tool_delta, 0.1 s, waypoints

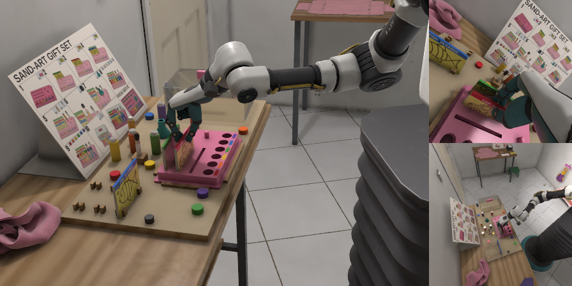R -102 593 1125, -11 99 1, -95 -11 31, 9, tips 15 34 124, 24 58 127, 6 58 125, -10 43 56, -22 42 51. Base. Camera 1541, -2 48 88, 100 5 0

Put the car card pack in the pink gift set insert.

R500502485500500500509t500497500i500505499m500504500r500497504l500497504 B500501500
